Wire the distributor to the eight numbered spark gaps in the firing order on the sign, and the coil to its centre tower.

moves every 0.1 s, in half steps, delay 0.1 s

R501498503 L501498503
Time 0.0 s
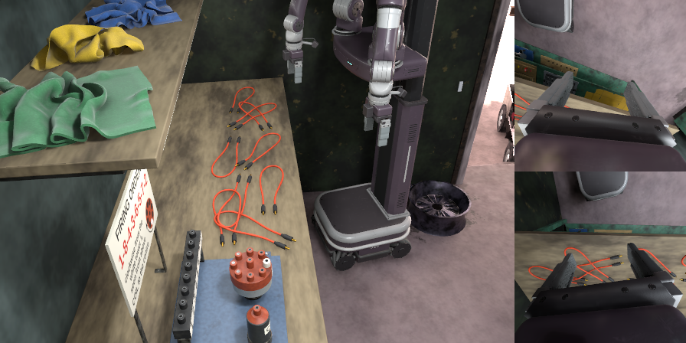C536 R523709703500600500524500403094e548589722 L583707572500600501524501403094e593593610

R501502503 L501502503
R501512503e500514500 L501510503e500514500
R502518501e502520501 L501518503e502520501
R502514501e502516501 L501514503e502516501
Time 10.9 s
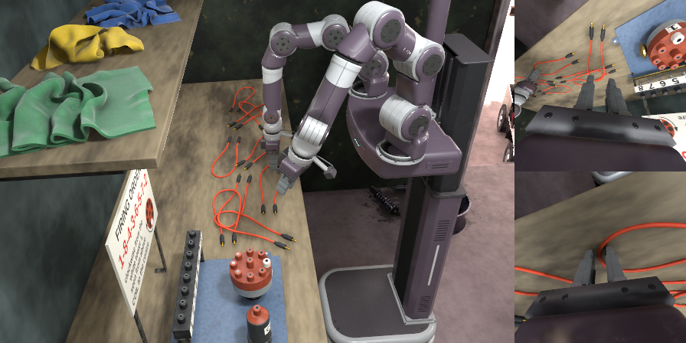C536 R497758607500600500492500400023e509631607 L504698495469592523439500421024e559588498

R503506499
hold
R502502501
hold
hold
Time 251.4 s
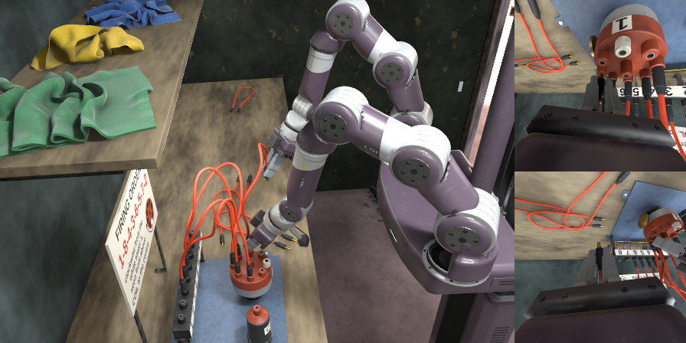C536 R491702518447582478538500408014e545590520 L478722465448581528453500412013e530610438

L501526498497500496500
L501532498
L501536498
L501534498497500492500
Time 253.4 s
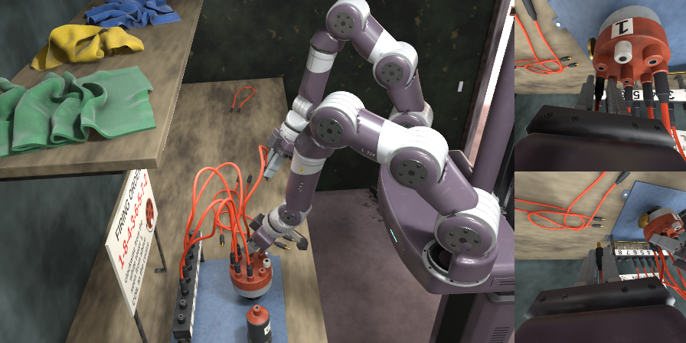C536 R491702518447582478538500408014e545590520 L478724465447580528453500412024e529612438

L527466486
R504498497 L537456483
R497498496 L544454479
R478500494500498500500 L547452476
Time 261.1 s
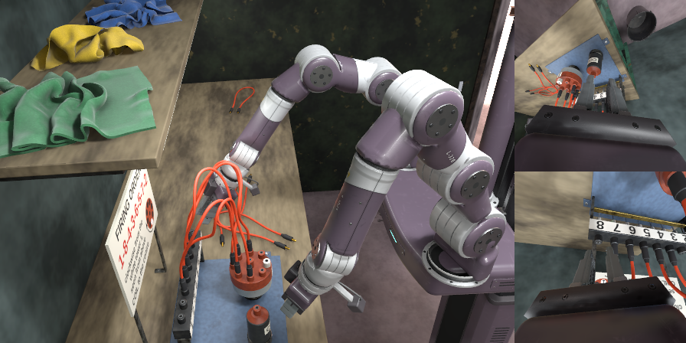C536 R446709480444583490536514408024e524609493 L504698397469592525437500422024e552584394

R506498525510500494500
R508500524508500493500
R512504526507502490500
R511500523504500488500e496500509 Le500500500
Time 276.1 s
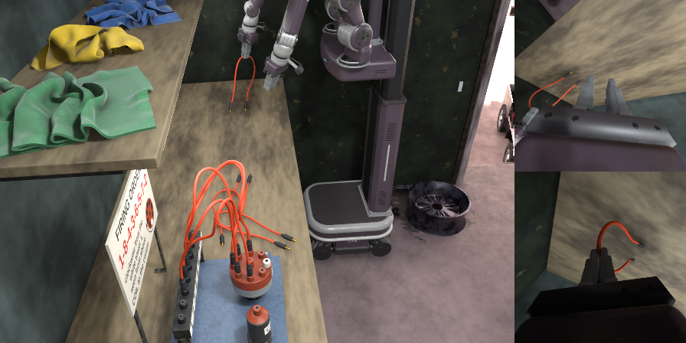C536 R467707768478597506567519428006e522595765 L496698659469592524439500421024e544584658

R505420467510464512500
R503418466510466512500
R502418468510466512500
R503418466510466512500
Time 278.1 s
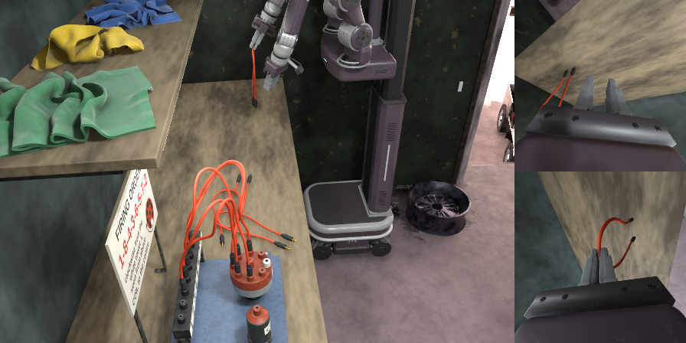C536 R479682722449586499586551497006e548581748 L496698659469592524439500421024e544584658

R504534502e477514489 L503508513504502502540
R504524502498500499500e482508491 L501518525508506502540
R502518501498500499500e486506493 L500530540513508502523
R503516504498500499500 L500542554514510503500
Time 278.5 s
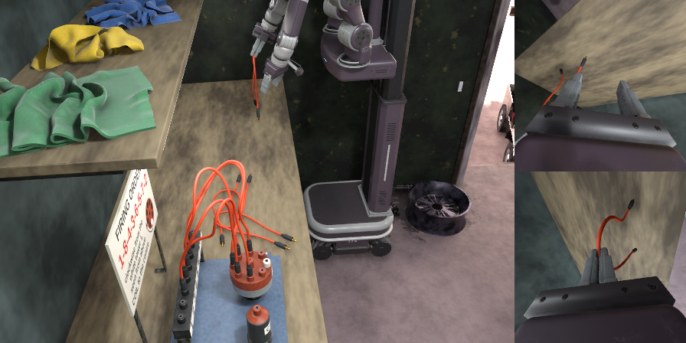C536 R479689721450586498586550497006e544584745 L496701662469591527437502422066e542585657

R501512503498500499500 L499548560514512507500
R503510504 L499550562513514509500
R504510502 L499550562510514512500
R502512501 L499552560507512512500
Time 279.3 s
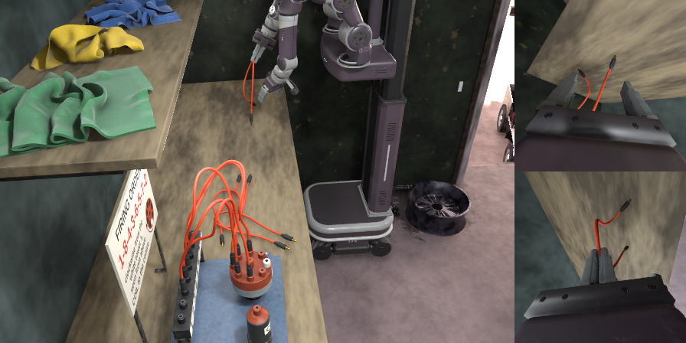C536 R479696721451587498587549496006e540587743 L494722685466583545424503435080e525605662

L501512516
R504500502
hold
hold
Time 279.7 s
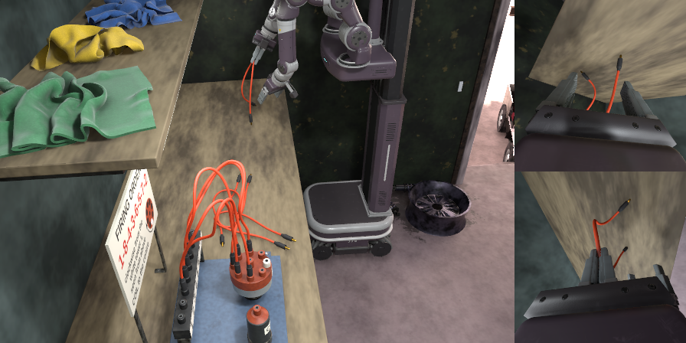C536 R479697722451587497587549496006e540588743 L494725689465582545422500438080e523609664

hold
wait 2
R501500503 L501498503
hold
R501498503
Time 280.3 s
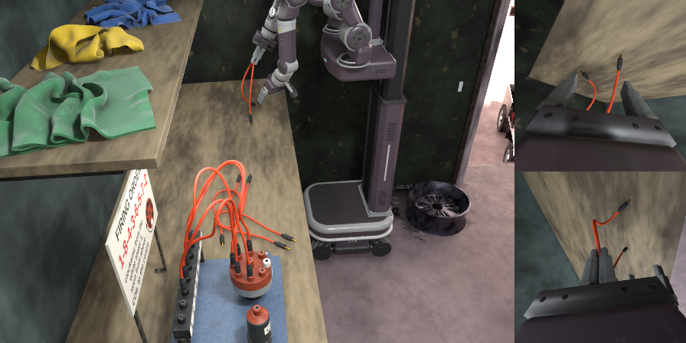C536 R479698722451587497587549496006e540588743 L494725690465582545422500438080e523609664

hold
hold
L492514498496502500465
L480530495494502499500
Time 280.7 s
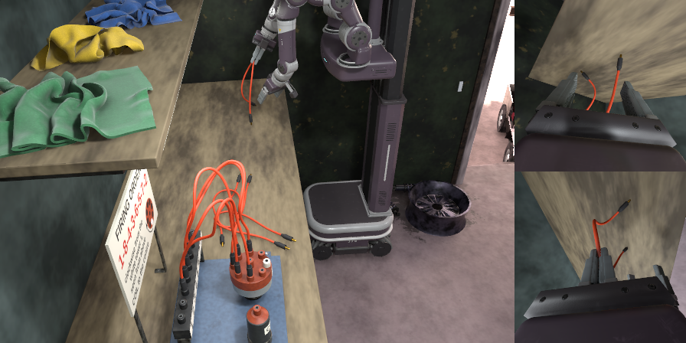C536 R479697722451587497587549496006e540588743 L494726690465582545421500438080e523609664

L466552492490500497500
L454566489487500496500
L453568490486500497500
L459560493487498498489
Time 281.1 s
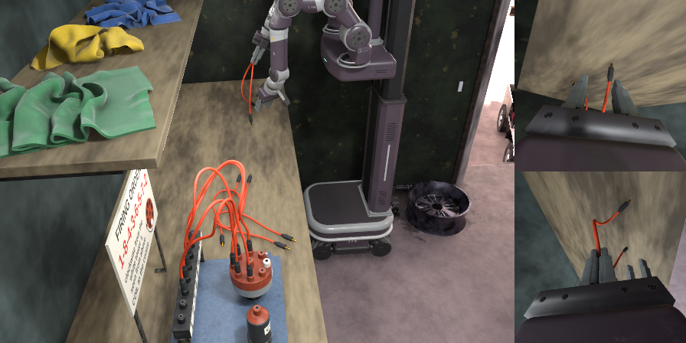C536 R479697722451587497587549496006e539588743 L485738688467586539421497439045e516618666

L465546498491498500500
L473534505494498499500
L479526512
L480522519497500501500
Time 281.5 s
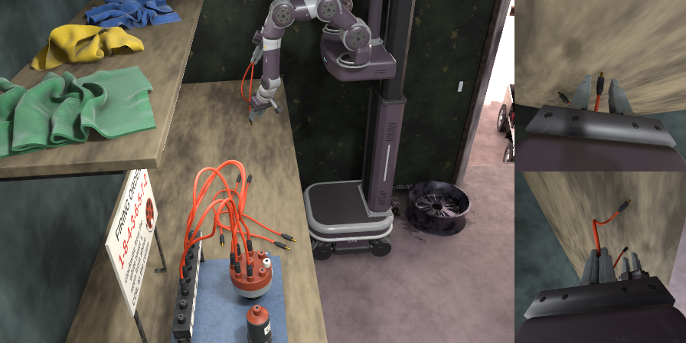C536 R479697722451587497587549496006e540588743 L478748688468589534421495439034e511628668

L480518522
L483514521
L491506513
L499500506
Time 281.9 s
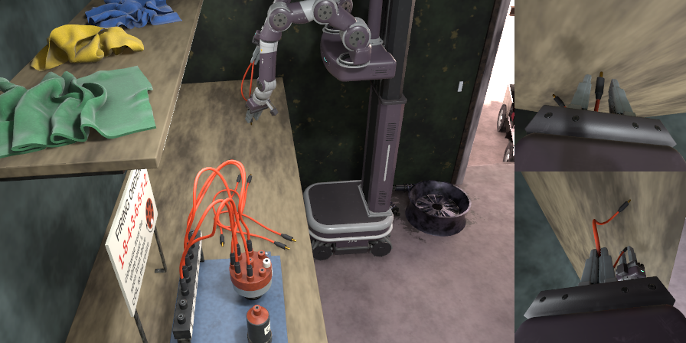C536 R479697722451587497587549496006e540588743 L474752692468589533421494439034e509633672

L502498501
hold
hold
L502498501500500500466
hold
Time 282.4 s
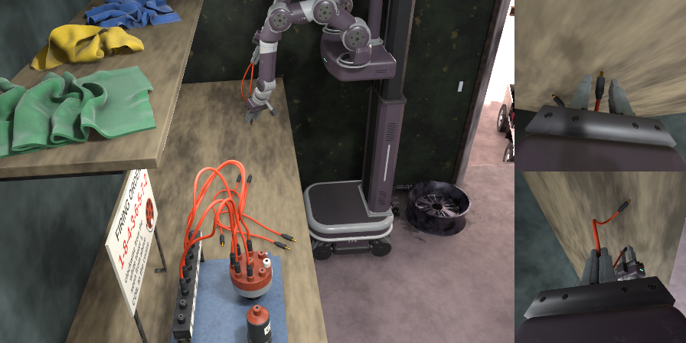C536 R479697722451587497587549496006e540588743 L474752692468589533421494439032e509633673

hold
hold
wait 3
Le494498499
Le484498501
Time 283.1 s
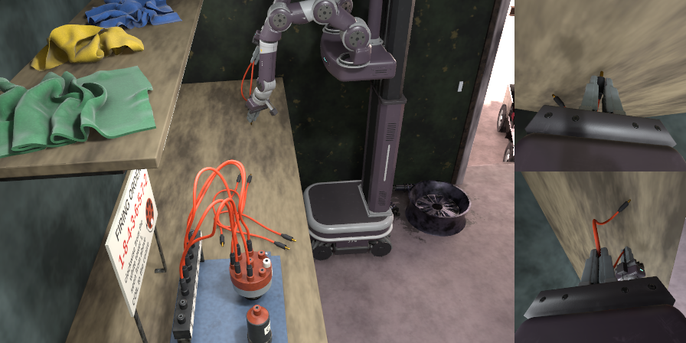C536 R479697722451587497587549496006e540588743 L474752692468589533421494439014e509633673

hold
Re500500500 L500496500497500501500e487496503
L500488500494502504500
L498478499488506507500
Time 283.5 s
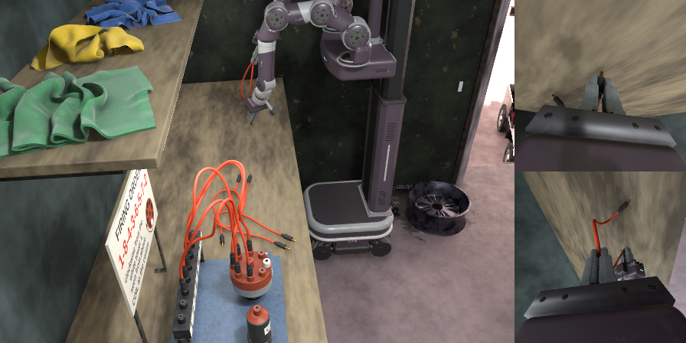C536 R479697722451587497587549496006e539588743 L474752692468589532421493439014e506632673

L496466498479510510500
L498456499475512510500
L496450498473512509500
L496448498474510507500
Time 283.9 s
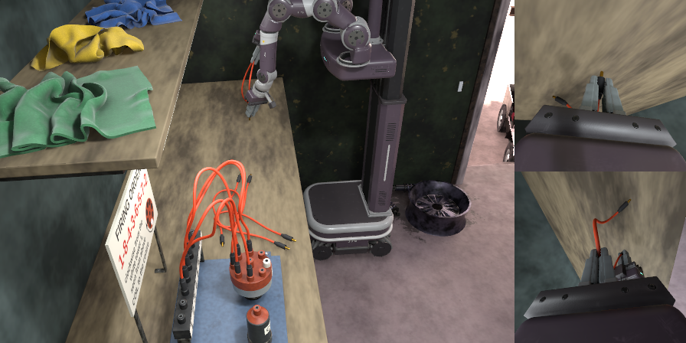C536 R479697722451587497587549496006e539588743 L473744691464591521417479448014e509625677

L496450498479510503500
L498450499480510499500
L498448499483510498500
L499448502487508496500
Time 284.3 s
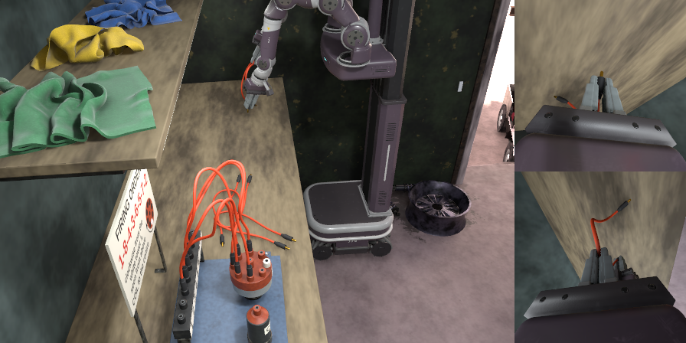C536 R479697722451587497587549496006e539588743 L472734691463592510414470458014e516616681

L499448502490508493500
L497448501493508492500
L496446503497508492500e529472494
R502500501500500500534 L497442505502508492500
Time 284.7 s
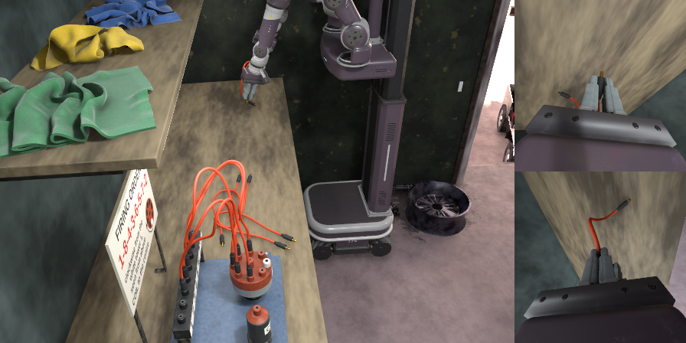C536 R479697722451587497587549496006e539588743 L471723691468595505411472465014e521608682

L499436511508508493500
R505494503 L499430515512510493500
R516488508502500501500 L497422523516514495500
R530476517 L494412530516518499500
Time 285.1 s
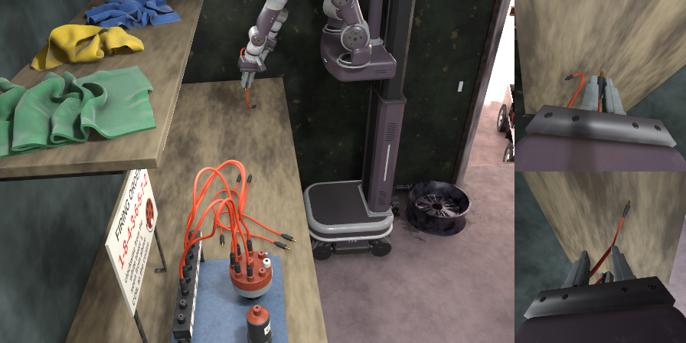C536 R480697722451587497587549496040e540588744 L470709693474596514407479470014e528601680

R547464527500500500500 L496408540513520500500
R554470535496502494500 L496408549506522501500
R549496542490508484500 L498414555496522503500
R537524543483512476500 L497428552489520504500
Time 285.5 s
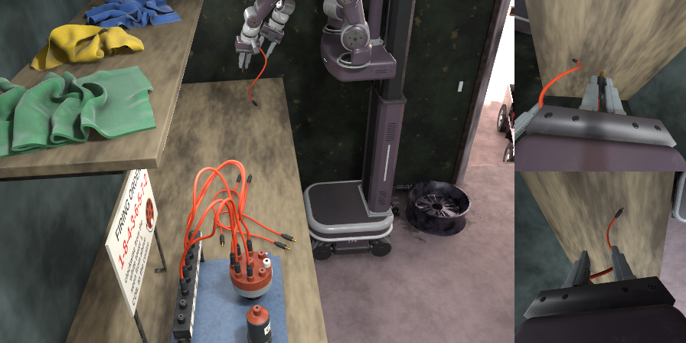C536 R489691728453588496588546495040e548582749 L469690702476594524404480483014e536594679

R525542539478516476500 L494448539489514504500
R518548536478518478500 L497466525493508501500
R516546530476520481500 L499482511497504501500
R514546529474522485500
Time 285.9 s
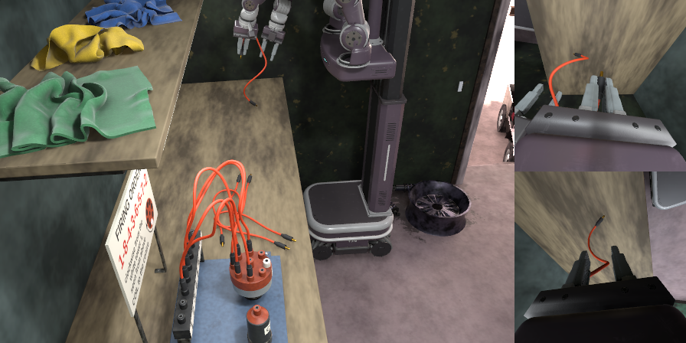C536 R494700736468594486593529478040e544583754 L468680709477595520403478493014e539590682

R513546529475522488500
R510546529474522489500 L504500500
R506546528474524494500
R506544528475526497500e489548535 Le498498499
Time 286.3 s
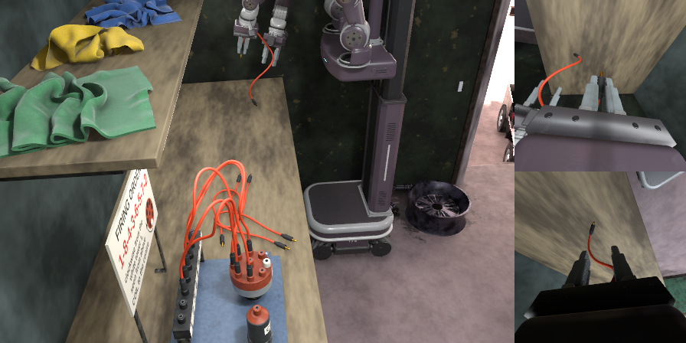C536 R496710742473592473590514458040e538591761 L468680709476595520403477493014e539590683

R506544529476526499500e494550535 Le497496501
R506542529478528500540
R504540529479528503500
R503536526482524505500
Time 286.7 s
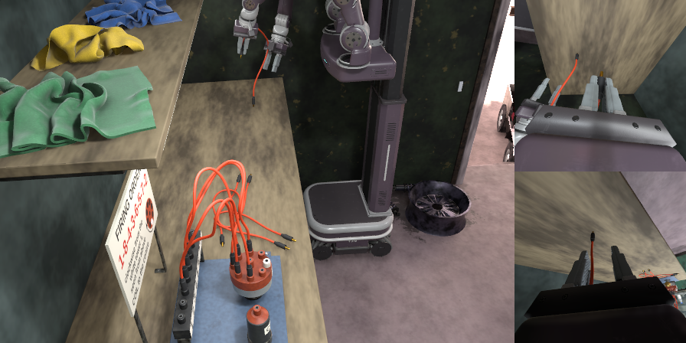C536 R496720748467587462579504439040e535601768 L468680710477595520403478493014e539589683

R504528520488518505500
R503518513494512504500
R504508506496506503500
hold
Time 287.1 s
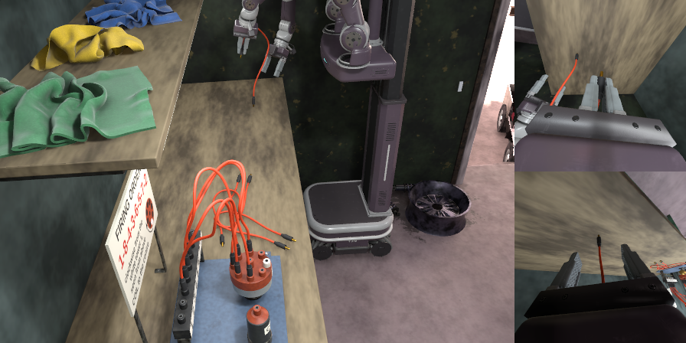C536 R496725752460582459571500430080e533609773 L468680710477595520403477493014e539589683

hold
hold
hold
R501498498
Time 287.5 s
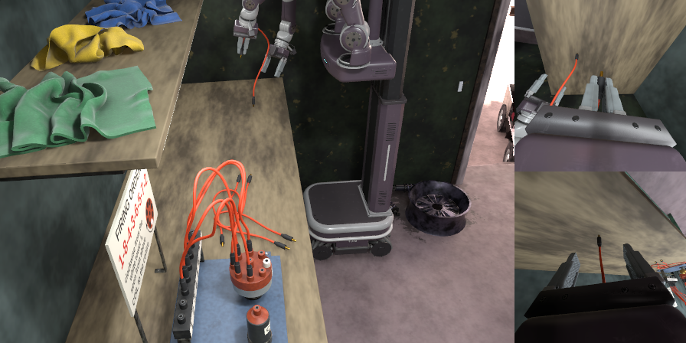C536 R496725752459582459571500430080e533610774 L468680710477595520403477493014e539589683

R502498496
R502498496 L504498497
hold
hold
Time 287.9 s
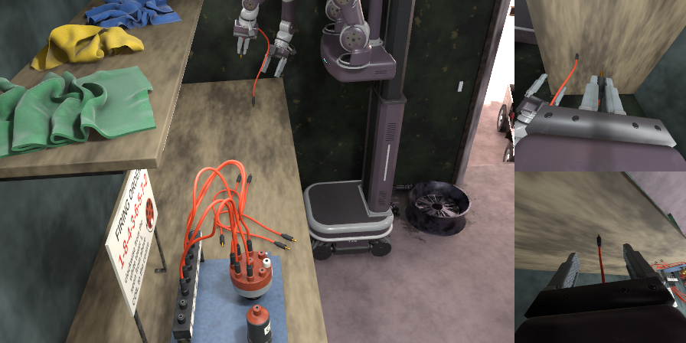C536 R496725752460582459571500430080e533610774 L468680709477595520403477493014e539589683

hold
R492514489497500501465
R480532481495500502500
R468552471491498505500
R456566463488498507500
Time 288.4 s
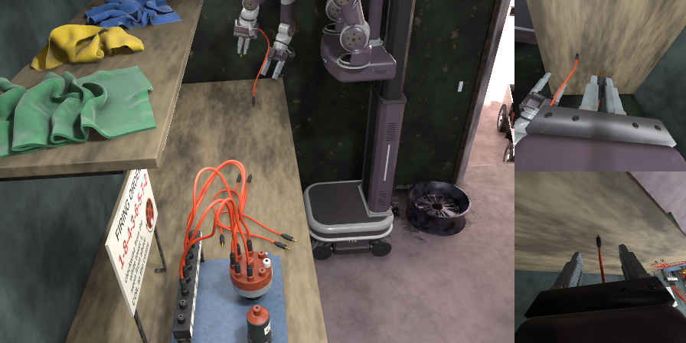C536 R494729750459581458571499430050e530614773 L468680709476595520403477493014e539589683

R455568460488500510500
R460560463489502508489
R469546469493502505500
R474534476496502504500
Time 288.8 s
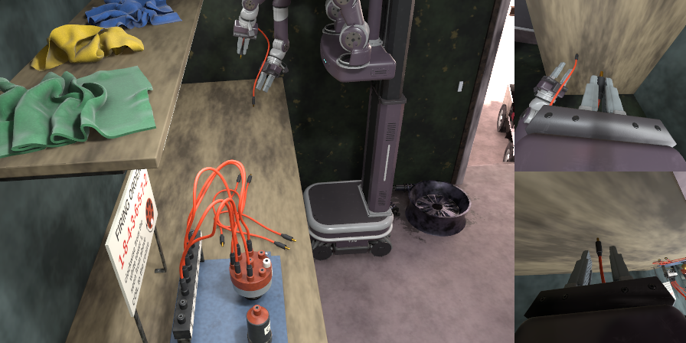C536 R485743742456575451572497430034e521631770 L468680709476595520403477493014e539589683

R478526478
R478522478
R478518478499500502500
R479516479
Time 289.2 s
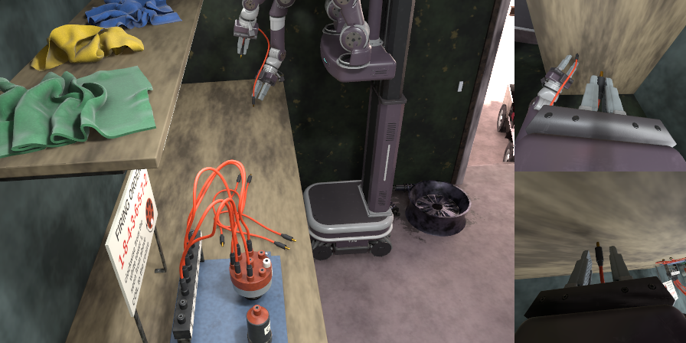C536 R479750737454573450571497430034e517639767 L468680709476595520403477493014e539589683

R489508486
hold
hold
R502498501
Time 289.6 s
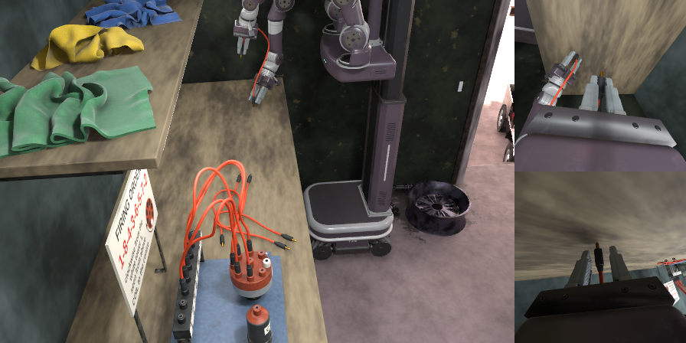C536 R476752734454573450571497430034e516642764 L468680709477595520403478493014e539589683

R502498501500500500466
hold
hold
hold
